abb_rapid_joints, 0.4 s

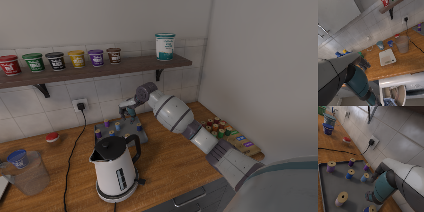R joints 45 39 -16 92 49 -72 -3, 783 -364 102, 9 4 -100, 95 31 9, 19, tips 22 31 153, 23 85 155, 8 54 92. L joints 9 66 34 134 72 -98 29, 447 455 326, 0 0 -100, -100 0 0, 119, tips 21 14 152, 30 -130 154, 6 -130 154. Torso joints 553. Base. Head -39 32. Camera 119 -57 631, 66 -54 -52, -64 -77 0
T_ROB_R: MoveAbsJ [44.7,39.4,-15.8,92.0,49.3,-72.4,-3.2], vmax, fine, tool0;
T_ROB_R: g_MoveTo 18.7;
T_ROB_R: Set_thumb [21.7,30.7,153.1];
T_ROB_R: Set_index [22.6,85.2,155.1];
T_ROB_R: Set_middle [8.4,54.5,92.5];
T_ROB_L: MoveAbsJ [9.0,66.3,34.3,134.5,72.1,-98.2,28.8], vmax, fine, tool0;
T_ROB_L: g_MoveTo 119.0;
T_ROB_L: Set_thumb [21.4,13.5,151.9];
T_ROB_L: Set_index [29.9,-129.6,153.6];
T_ROB_L: Set_middle [5.8,-130.1,154.5];
Set_torso [552.6];
Set_base [0.0,0.0,0.0];
Set_head [-39.5,31.6];

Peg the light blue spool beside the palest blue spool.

T_ROB_R: MoveAbsJ [50.7,33.3,-20.1,83.0,45.2,-69.5,-4.6], vmax, fine, tool0;
T_ROB_R: Set_thumb [22.2,31.0,153.1];
T_ROB_R: Set_index [22.4,85.0,155.1];
T_ROB_R: Set_middle [8.1,53.8,91.7];
T_ROB_L: MoveAbsJ [9.0,66.1,34.5,134.6,72.2,-98.3,28.9], vmax, fine, tool0;
